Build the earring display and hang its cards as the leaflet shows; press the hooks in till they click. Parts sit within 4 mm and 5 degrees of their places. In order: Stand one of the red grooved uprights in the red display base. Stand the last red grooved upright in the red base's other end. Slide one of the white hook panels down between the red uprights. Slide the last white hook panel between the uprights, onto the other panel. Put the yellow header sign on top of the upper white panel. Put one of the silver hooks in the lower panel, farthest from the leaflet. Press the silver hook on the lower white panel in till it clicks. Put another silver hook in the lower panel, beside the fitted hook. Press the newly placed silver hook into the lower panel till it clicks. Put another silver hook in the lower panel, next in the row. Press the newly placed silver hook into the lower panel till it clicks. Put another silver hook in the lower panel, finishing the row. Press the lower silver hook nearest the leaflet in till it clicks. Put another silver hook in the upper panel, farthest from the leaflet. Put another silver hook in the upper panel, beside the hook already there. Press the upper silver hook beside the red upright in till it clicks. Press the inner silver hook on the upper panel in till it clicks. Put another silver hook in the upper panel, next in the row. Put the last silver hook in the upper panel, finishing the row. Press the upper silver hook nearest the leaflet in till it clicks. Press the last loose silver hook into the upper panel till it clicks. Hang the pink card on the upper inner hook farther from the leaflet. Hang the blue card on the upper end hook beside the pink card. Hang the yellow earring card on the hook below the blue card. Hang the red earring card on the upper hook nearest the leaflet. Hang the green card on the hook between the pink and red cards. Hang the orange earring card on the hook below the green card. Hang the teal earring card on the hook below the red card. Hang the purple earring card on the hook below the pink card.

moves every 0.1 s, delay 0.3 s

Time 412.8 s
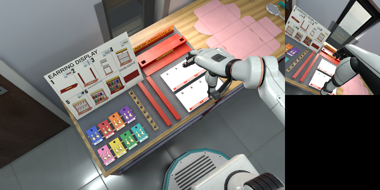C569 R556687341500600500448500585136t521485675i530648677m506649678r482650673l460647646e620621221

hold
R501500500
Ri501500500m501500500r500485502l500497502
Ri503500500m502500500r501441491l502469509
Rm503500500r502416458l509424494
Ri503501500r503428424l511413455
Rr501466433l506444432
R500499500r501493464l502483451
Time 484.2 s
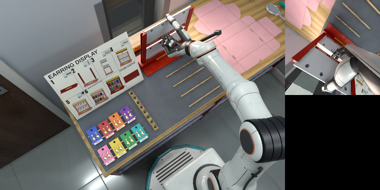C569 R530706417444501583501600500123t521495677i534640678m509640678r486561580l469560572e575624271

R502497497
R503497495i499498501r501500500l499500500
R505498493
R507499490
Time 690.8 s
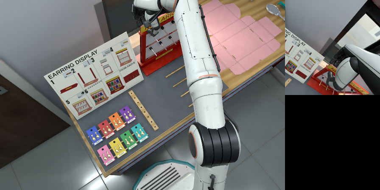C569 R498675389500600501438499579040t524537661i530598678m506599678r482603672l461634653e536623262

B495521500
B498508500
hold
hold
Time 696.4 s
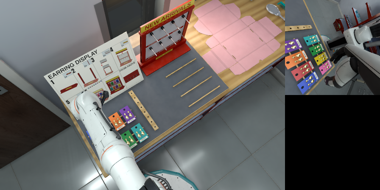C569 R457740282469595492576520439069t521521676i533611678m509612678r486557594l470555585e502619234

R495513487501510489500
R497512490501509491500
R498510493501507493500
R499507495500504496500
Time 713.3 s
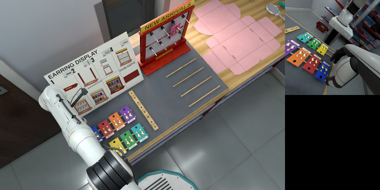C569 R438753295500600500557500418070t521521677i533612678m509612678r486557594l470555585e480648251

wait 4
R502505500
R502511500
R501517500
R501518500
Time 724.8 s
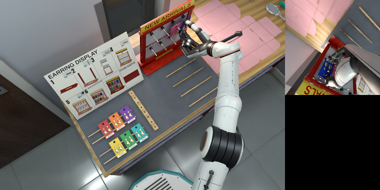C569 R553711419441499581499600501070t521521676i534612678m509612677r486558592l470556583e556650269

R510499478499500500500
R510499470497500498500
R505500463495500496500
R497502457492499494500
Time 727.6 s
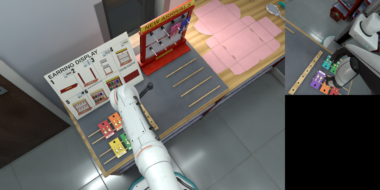C569 R489738306480594528554534423070t521521676i534612678m509612677r486557594l469555584e515614231

R472516470489500494500
R476516476491500495500
R482515482493500496500
R487513487494500497500
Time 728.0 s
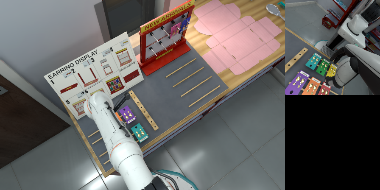C569 R476745290493599511556513419070t521521676i534612678m509612677r486557594l469555584e504620237

R492510491496500498500
R496506494
R499503497499500501500
hold
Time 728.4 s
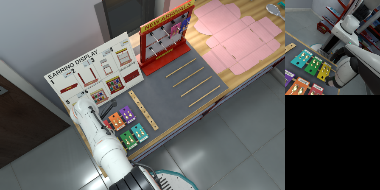C569 R468751282500600501557501418070t521521676i534612678m509612677r486557594l469555584e496626241

hold
R500499500500500500500
hold
hold
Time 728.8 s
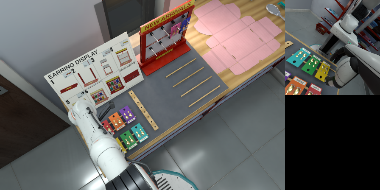C569 R468753281500600500557500418070t521521676i534612678m509612677r486557594l469555584e496626241

hold
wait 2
R503500500
hold
hold
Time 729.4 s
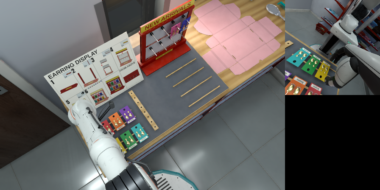C569 R467753281500600500557500418070t521521676i534612678m509612677r486557594l469555584e496627241

hold
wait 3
R501505499
R501511499
R501517500
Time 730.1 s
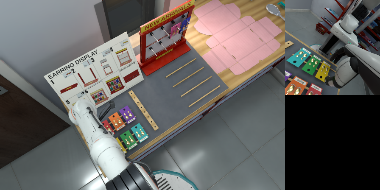C569 R468753281500600500557500418070t521521676i534612678m509612677r486557594l469555584e496627241

R501518500
R501513500
R501506499
hold
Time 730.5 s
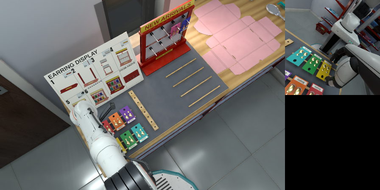C569 R468759281500600500557500418070t521521676i534612678m509612677r486557594l469555584e494630244

R501500499
hold
hold
Rt500503500m500498500
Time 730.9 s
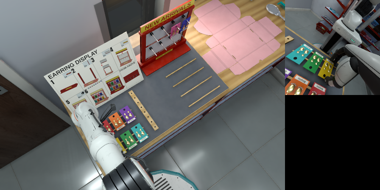C569 R468761281500600500557500418070t521521676i534612678m509612677r486557594l469555584e493630244

Rt500505500m500496500
hold
Rt500505500m500496500
Rt500502500i499498500m500499500
Rt501508499i499496499m499496499r500501497l501501498
Rt501514498i499493499m499494498r500500496l501501496
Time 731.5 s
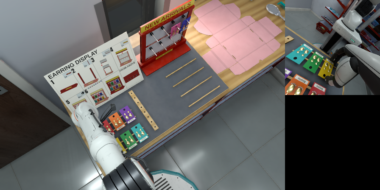C569 R468761281500600500557500418067t521523677i534612678m509611678r486557594l469555584e493630244

Rt501515498i500494499m500493498r500500496
Ri500496500m500492499r500500496l501501496
Rr500500496l501501497
Rr500500496l501501497
Rr499501496l500501497
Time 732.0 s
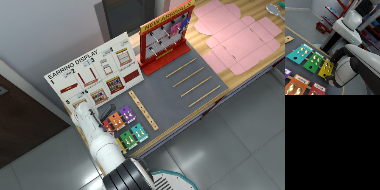C569 R468761281500600500557500418064t521524676i534608677m509612678r486557589l470556580e493630244

hold
Rr500501496l500501497
R501498499
R501495500r500501497l500501497
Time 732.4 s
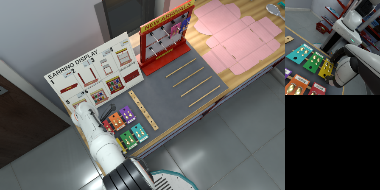C569 R468761281500600500557500418064t521524676i533608678m509611678r486558584l470558576e493630244

R504488502501500501500
R507481507503500502500r499502498
R514476514506500504500
R522474522509500506500
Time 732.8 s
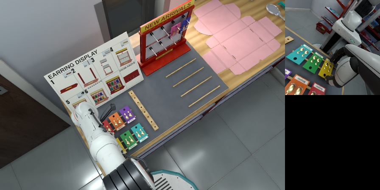C569 R468759281499600500557501418064t521524676i533608678m509612678r486559581l469559573e495629243

R529478530511500507500r500502499
R533483535512500508500
R534488537512500508500
R535491538512500507500
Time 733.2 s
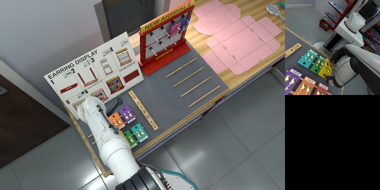C569 R476749292491599513556516419064t521524676i533608678m509612678r486560580l469559573e505620238

R535493539513500507500
R536494539513500508500
R536495539513500508500
R535497540513500508500
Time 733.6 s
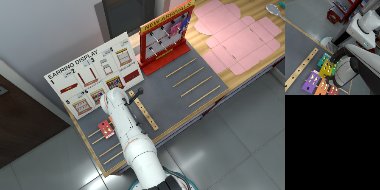C569 R490745310479593530553537424064t521524676i533608678m509612678r486561580l469559573e516615234

R534498539513501507500
R535498540513501507500
R535498540513500508500
R534499540513500508500
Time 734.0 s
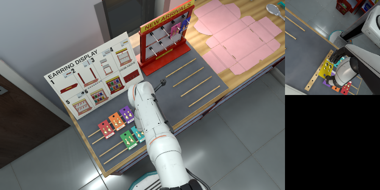C569 R505743328467583546547556432064t521524676i533608678m509612678r486561580l469559573e524614234

R535499541513500508500
R534500540513500508500
R534500541513501508500
R533501541513501508500
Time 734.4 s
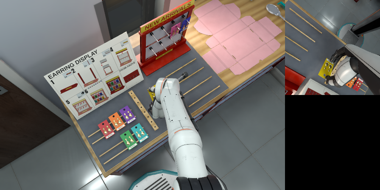C569 R519742347458568560539573444064t521524676i533608678m509612678r486561580l469559573e531616239

R533501541513500508500
R533502541514500508500
R532502542514501508500
R531502542513501508500
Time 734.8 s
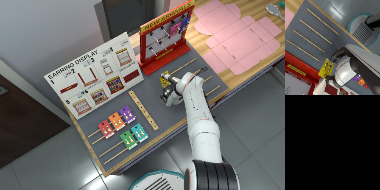C569 R533741366450550571528586459064t521524676i533608678m509612678r486561580l469559573e539622247

R530502543513500508500
R529502543513500508500
R527502542513501508500
R523502540512501508500
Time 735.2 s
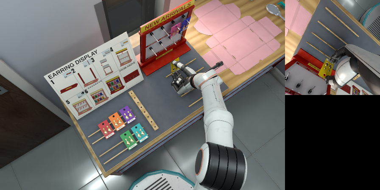C569 R546741386445530578517595476064t521524676i533608678m509612678r486561580l469559573e549632258

R518502535511501507500
R512501529509500505500
R507501522507500504500
R503501517505501503500
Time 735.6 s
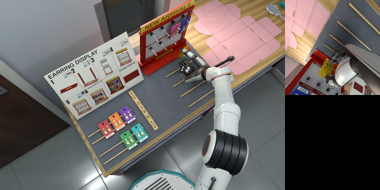C569 R557741404443510582506599492064t521524676i533608678m509612678r486561580l469559573e557648268

R500500511503501502500
R498499506502500502500
R498500502
R499499500
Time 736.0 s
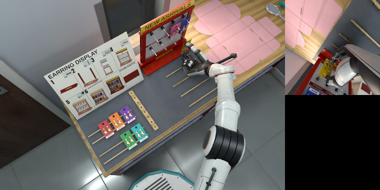C569 R560741412443502582502600499064t521524676i533609678m509612678r486561580l469559573e560656271

hold
hold
hold
hold
hold
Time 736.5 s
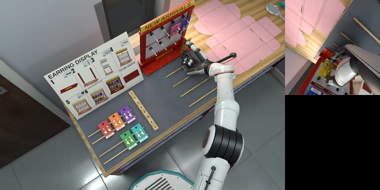C569 R559741413443501582501600500064t521524676i533609678m509612678r486561580l469559573e560657272

R498498498
hold
hold
hold
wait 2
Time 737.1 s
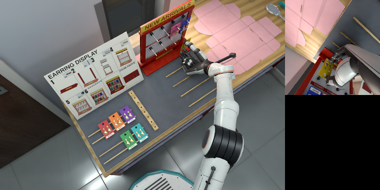C569 R559741413443501582501600500064t521524676i533609678m509612678r486561580l469559573e560657272

hold
R499498500501499500500
R499498501501498500500
R499498502501497500500
R498498503501497501500
R496498505
R494498507501499500500
R493498508
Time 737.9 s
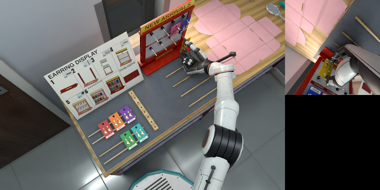C569 R558740414440500580500600501064t521524676i533608678m509612678r486561580l469559573e561660273

R493499509500500500500
R493499509
R494500508
R496500504
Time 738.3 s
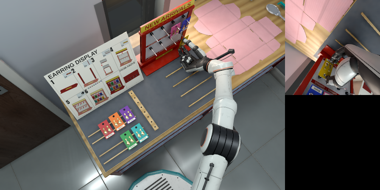C569 R556740417439499579500600501064t521524676i533609678m509612678r486561580l469559573e559664275

R498499501
R499500499
hold
hold
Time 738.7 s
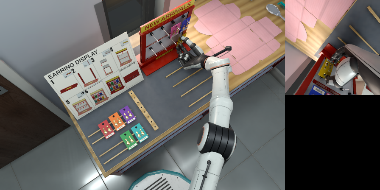C569 R553741421439499579500600501064t521524676i533609678m509612678r486561580l469559573e559666276

hold
Rt501512498m500493498r500500501
Rt501506500i500499500m500496499r500498506l501498505
Rt501499500i500502500m500499499r500495508l501497510
Rt501496500i500504500m500500499r500498506l501498507
Rm500501500r500499503l500499503
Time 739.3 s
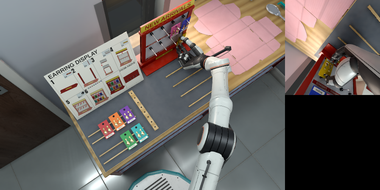C569 R553741421439499579500600501064t521524676i533608678m509612678r486561580l469559573e559666276

Rt500497500r500500503l500500503
R500499498
Rr500500503
R501498498r500500503l501500502
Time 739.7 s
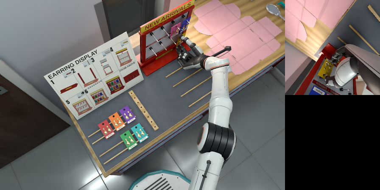C569 R553741421439499579500600501069t522521676i534612678m509612678r486558588l469556581e559666276

R501498497r500500503l501499501
R501499496
R502499495
R505498491
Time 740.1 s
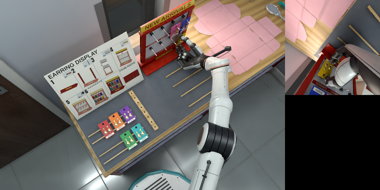C569 R554741420439499579500600501071t521520676i534612678m509613678r486557592l470556584e559666276

R508497486
R510497478499500499500
R509498470497500498500
R501497464494500496500
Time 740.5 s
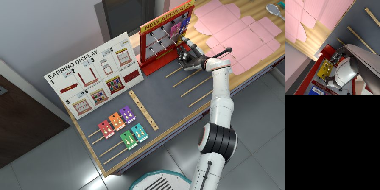C569 R555741418439499579500600501071t521520676i534612678m509613678r486557593l470555584e560663275

R491497458491499493500
R480496456488499492500
R471496456487500491500
R464496458487500491500
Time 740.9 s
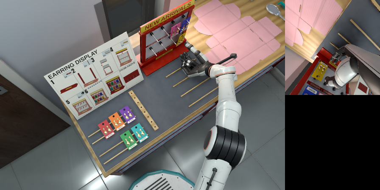C569 R558741404440507580505600495071t521520676i534612678m509613678r486557593l470555584e559648267

R462496460486500491500
R460497461486500490500
R459497462486499490500
R458497463486499491500
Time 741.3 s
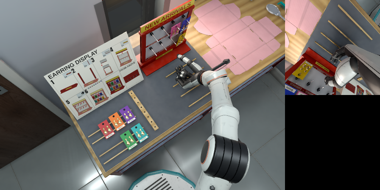C569 R545741385443529577517596477071t521520676i534612678m509613678r486557593l470555584e548631257

R458497465487500491500
R457498465487500491500
R457498465486500491500
R457498465486500490500
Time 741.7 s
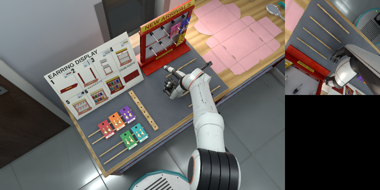C569 R529742368449551569530586459071t521520676i534612678m509613678r486557593l470555584e537622248

R456498466487500490500
R456499467486500491500
R456500467486500491500
R456501468487500491500
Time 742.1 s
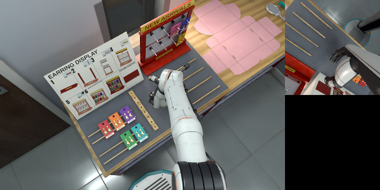C569 R511742353458570558541571443071t521520676i534612678m509613678r486557593l470555584e527619244

R455501467487500491500
R455501467487500491500
R456502468487500491500
R455503468486500491500
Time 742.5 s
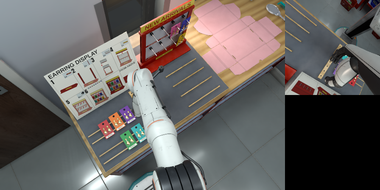C569 R493743337469585543549553431071t521520676i534612678m509613678r486557593l470555584e516621244

R455504468486501492500
R456506469487501492500
R459507471488500492500
R463508474489500493500
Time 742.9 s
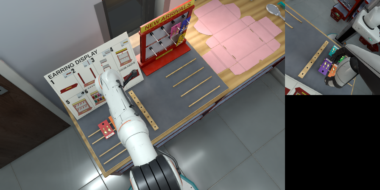C569 R474745322482595525555530422071t521520676i534612678m509613678r486557593l470555584e504628248

R469510478491500494500
R477510483493500495500
R484510488494500497500
R490508493496500498500
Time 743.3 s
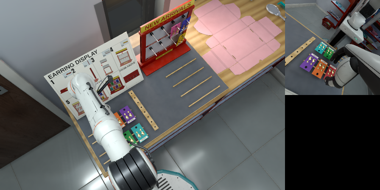C569 R458748309494600508557510418071t521520676i534612678m509613678r486557593l470555584e491639252

R494505495498500499500
R497502497499500500500
hold
hold
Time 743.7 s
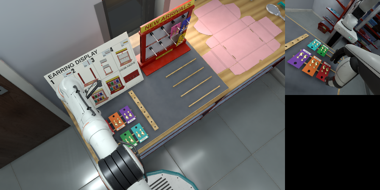C569 R452752304500600500557500418071t521520676i534612678m509613678r486557593l470555584e486645254

hold
hold
hold
R502500500
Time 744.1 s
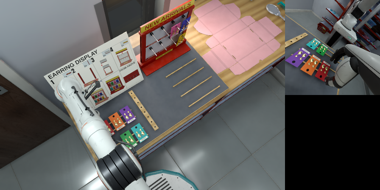C569 R451753304500600500557500418071t521520676i534612678m509613678r486557593l470555584e486646255

hold
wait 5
R501505500
R502511500
R502516499
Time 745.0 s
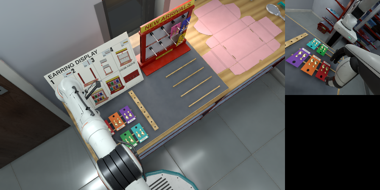C569 R452753304500600500557500418071t521520676i534612678m509613678r486557593l470555584e486646255

R501517499
R501513499
R501506499
R501501500
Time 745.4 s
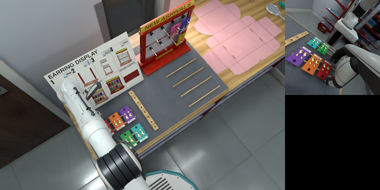C569 R452759304500600500557500418071t521520676i534612678m509613678r486557593l470555584e485649256

hold
Rt500501500m500499500
R501500499
Rt500503500i500498500m500497500
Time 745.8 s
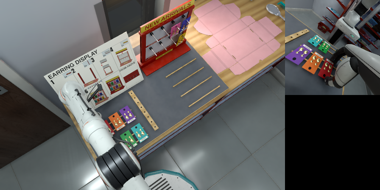C569 R452761304500600500557500418070t521521676i534613678m509613678r486557593l470555584e485649256

Rt500505500i500495500m500495500
Rm500495500
Rt500504500i500495500m500495500
Rt500499500i500496500m500499500
Ri500496500
Rt500502500i500499500m500498499
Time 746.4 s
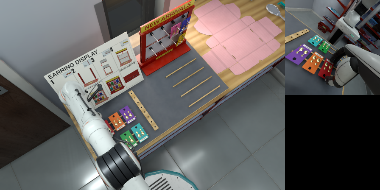C569 R452761304500600500557500418065t521523677i534608678m509610678r486557593l470555584e485649256

Rt500509499i500497500m500495499r500500498l500501498
Rt501514498i499495499m500493498r500500496l501500496
Rt501517498i499493499m500492498l501501496
Rt501516498r500500496l501501496
Rr500500496l501501496
Rr500500496
